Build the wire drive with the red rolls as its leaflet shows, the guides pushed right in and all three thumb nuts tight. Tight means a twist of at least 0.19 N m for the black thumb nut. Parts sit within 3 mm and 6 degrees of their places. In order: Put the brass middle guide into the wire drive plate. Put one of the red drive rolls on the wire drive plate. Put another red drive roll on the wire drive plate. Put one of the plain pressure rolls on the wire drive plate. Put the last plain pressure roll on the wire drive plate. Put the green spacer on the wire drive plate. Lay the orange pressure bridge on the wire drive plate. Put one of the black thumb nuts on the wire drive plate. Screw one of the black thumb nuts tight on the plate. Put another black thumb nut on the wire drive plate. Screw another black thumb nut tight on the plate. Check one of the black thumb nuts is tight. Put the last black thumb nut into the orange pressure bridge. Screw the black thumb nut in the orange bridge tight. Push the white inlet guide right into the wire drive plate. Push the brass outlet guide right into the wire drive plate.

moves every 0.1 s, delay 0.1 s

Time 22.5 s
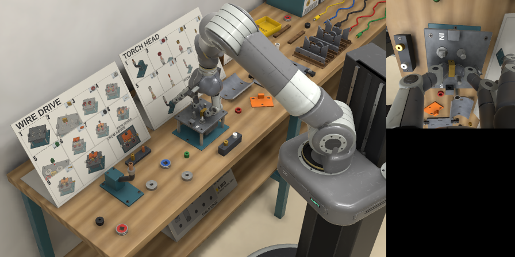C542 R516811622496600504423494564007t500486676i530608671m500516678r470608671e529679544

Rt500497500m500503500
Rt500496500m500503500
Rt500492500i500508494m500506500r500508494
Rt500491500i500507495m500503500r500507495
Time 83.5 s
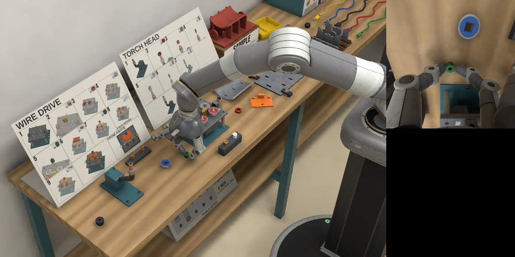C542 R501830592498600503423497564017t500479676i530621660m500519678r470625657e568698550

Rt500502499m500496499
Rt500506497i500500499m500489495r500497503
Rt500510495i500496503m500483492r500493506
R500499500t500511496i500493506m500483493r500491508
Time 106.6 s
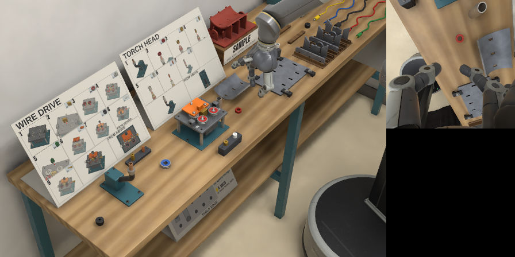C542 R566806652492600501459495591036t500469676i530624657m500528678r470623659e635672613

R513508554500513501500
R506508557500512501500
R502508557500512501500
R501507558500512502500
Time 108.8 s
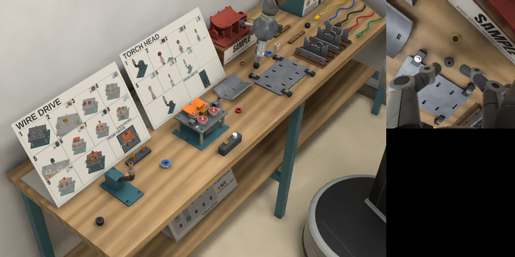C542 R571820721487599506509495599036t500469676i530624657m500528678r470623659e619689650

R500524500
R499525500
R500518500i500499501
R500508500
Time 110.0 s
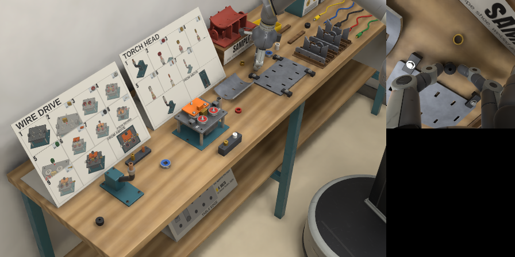C542 R571830721487599506509495599026t500474676i530623659m500524678r470622660e616695653

Rt500505500m500495500
Rt500502499m500497499
Rt500506498i500499500m500490496r500500499
Rt500510496i500495504m500484493r500496503
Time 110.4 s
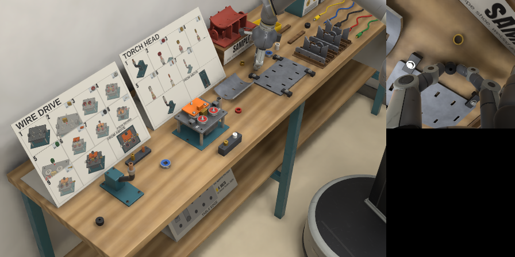C542 R571830721487599506509495599021t500476676i530623659m500521679r470622660e616695653

Rt500511496i500492506m500482493r500493506
Rt500512496i500493505r500494505
R500498500i500495503r500495503e499500497
R500496500i500499501r500495503e500499497
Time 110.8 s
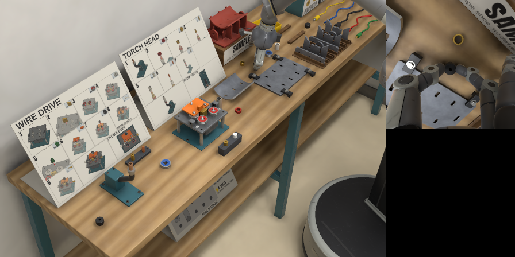C542 R571830721487599506509495599019t500477676i530609670m500520678r470613667e616695653

R500493500i500501499r500497502e501497498
R500491500e502495497
R500489500e503494497
R500486499e504493496
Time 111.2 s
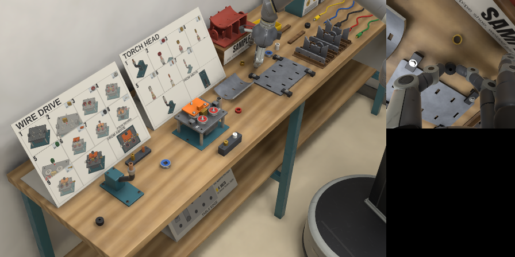C542 R571827721487599506509495599019t500477676i530604673m500520678r470605672e616693652

R500480496500499500500e506489493
R498475490500497500500e509485489
R496477474500492500500e510482483
R493482458500488500500
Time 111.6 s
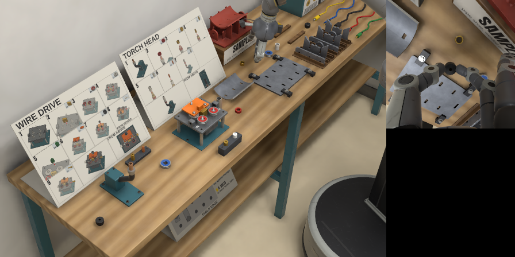C542 R570817718486599506506495600019t500477676i530603674m500520678r470606672e619688649

R491486450500485499500
R491489447499485499500
R490490447499484500500
R490490447500484500500
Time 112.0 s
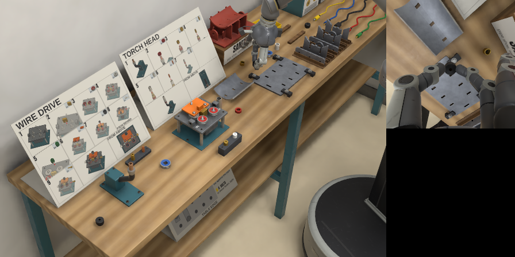C542 R566811695485599503483495598019t500477676i530603674m500520678r470606672e625680638

R490489447500484499500
R488490447499484499500
R484490449499484500500
R480489451500484500500
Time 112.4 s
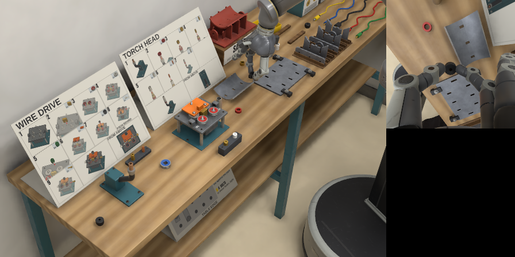C542 R562807672485599499459495591019t500477676i530603674m500520678r470606672e631674629

R474488453500484500500
R469488456499484500500
R465489460499484499500
R463489462500484500500
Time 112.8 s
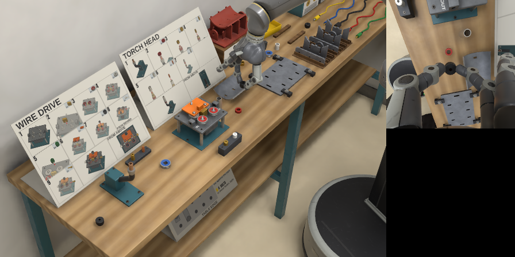C542 R550802651486599495438495578019t500477676i530603674m500520678r470606672e632674622

R461488462500484500500
R461489463499484500500
R462493464499485500500
R465499467500486501500
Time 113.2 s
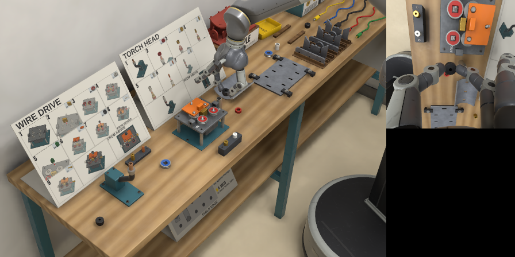C542 R533797634489599492421496561019t500477676i530603674m500520678r470606672e626680618

R477511477500490501500
R489520489
R496515497499499501500
R499505500
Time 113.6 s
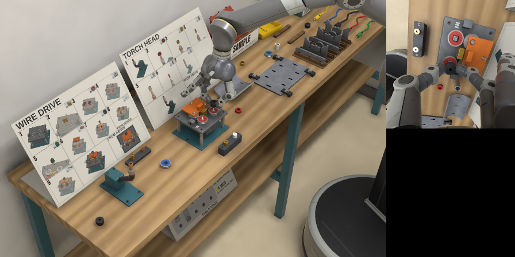C542 R524802625490599491414496551019t500477676i530603674m500520678r470606672e619689616

R501500501
hold
hold
hold
R501501500
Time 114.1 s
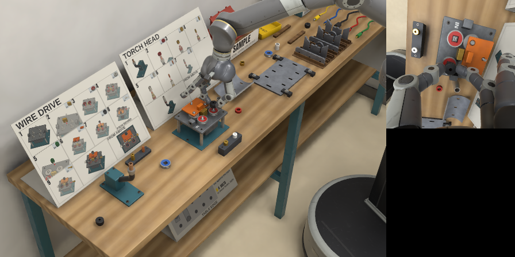C542 R524803626489599490414495551019t500477676i530603674m500520678r470606672e618689616

R501502499
R501504499
R500506500
R500507500
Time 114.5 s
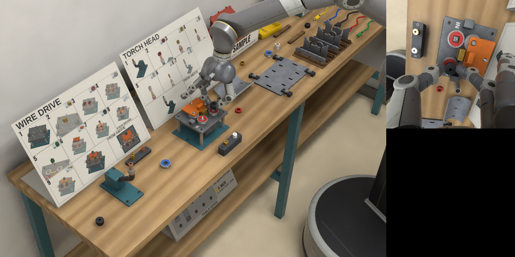C542 R524804625489599490414495551019t500477676i530603674m500520678r470606672e618690616

R500506500
hold
R500501500
R500501500
hold
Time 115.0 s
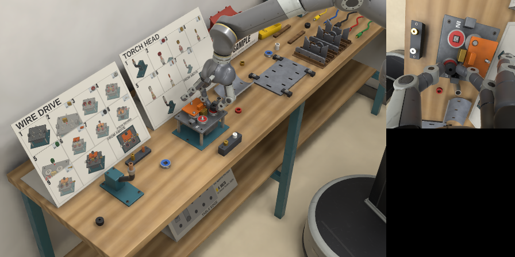C542 R524806626489599490414495551019t500478676i530603674m500520678r470606672e618691616

Rt500509497i500504497m500487496r500501499
R500500500t500503499i500502499m500496499r500501500
R500499500t500499500i500501500m500501500
R500496500t500498500m500502500r500502499
R500492500t500497500m500503500
R500489500i500499500r500499501
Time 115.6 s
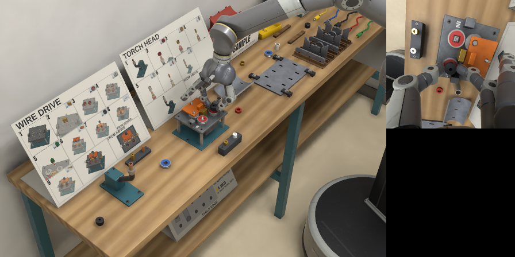C542 R524805625489599490414495551023t500476676i530602674m500522678r470606672e618690616

R500490500501496500500t500498500i500507496r500505497
R499498500505479502500i500514490m500501500r500510493
R499505499509461503500t500499500i500514490m500501500r500507495
R500505499510453502500i500512491r500512491
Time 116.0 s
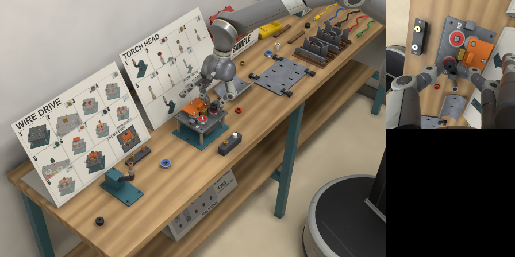C542 R524802626489599492408492538027t500474676i530608670m500524678r470609669e619689617

R500502500509452501500i500511492r500510492
R499500500505452501500i500508493r500508494e498501512
R499499500502452500500r500506495
R500500501500452500500i500502498
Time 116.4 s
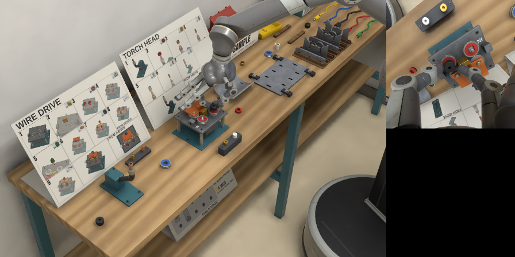C542 R524803625490599496407489465028t500473676i530623659m500525678r470621660e618689621

R500500501500452500500i500503497
R499500501500451500500i500503497
R500500500500451499500i500505496
R500501500500452499500
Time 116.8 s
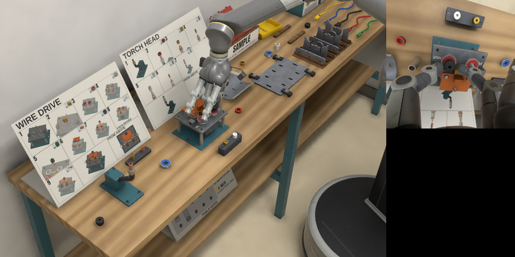C542 R524803625495599491457490411028t500473676i530620661m500525678r470624657e616691631

R499500500500452500500i500505496
R499501500500452500500i500504496
R500501500500452500500i500502498
R500503500500452499500
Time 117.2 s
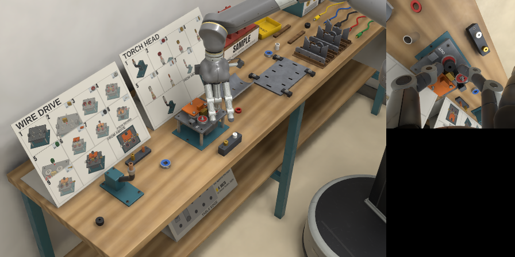C542 R524803625503600490529490405028t500473676i530623658m500525678r470624657e613696637

R500503499500455499500
R500503499500472500500
hold
hold
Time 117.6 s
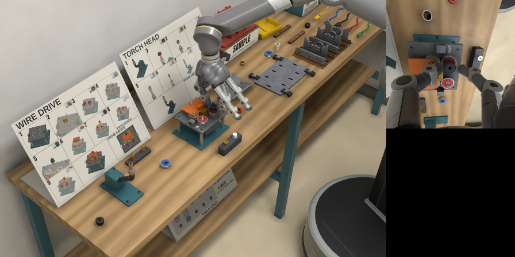C542 R524804625508599494579490439028t500473676i530625657m500525678r470624657e610700639

hold
Rt500504500m500496500
R500500500500505500500t500505500m500495500
R500499500500524500500t500505500m500495500
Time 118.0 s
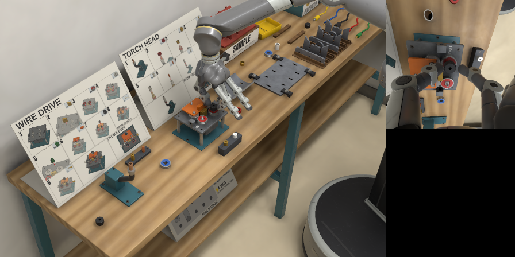C542 R524805625508599494579490440027t500474676i530625657m500524678r470624657e610700639

R500500500500542500500t500500499m500495500
R501500500500549500500t500503499m500496499
R501499500500549500500t500506498i500496504m500491497r500498502
R501500501500549500500t500511497i500493506m500487495r500493506
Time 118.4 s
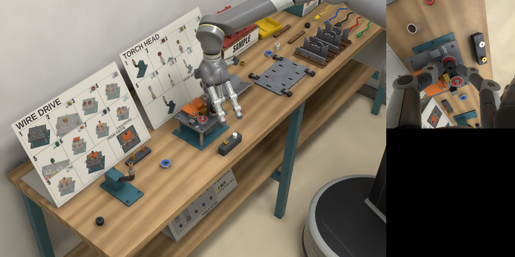C542 R524805625504599491537490408022t500475676i530625657m500521679r470624657e612697637

R501500500500549500500t500511496i500493506m500486494r500492507e508486485
R501499500500548501500t500511496i500492506m500486494r500492507
R501500499500548501500i500492506r500492506
R501500499500548500500i500492506m500486495r500492506
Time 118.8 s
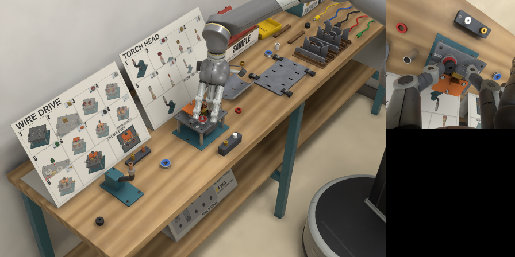C542 R524805626496599491464490407019t500477676i530617663m500519678r470617664e615692632

R501499499500548500500t500510497i500492505r500493505
R501499498500549500500i500492505r500494504
R500499498500548500500i500493504r500498502
R500500498500549500500i500492504r500498501
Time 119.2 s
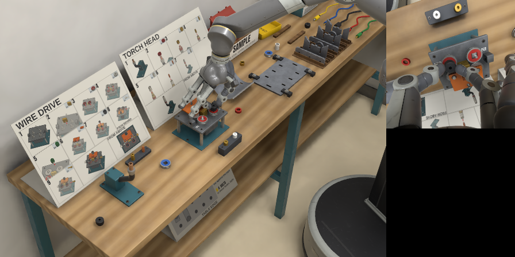C542 R524805626491599496410490457019t500477676i530607670m500520678r470609670e617689623

R500500498500550500500
R500500498500551500500i500494503r500499500
R499500498501551500500i500494503r500503498e500513469
R499500498501551500500
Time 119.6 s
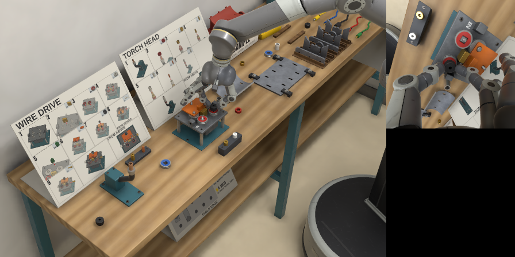C542 R524805626490600503406490533019t500477676i530599674m500519678r470602674e618691611

R499500498501550500500
R498500499500550500500
R498500500500551500500
R498500500501551500500
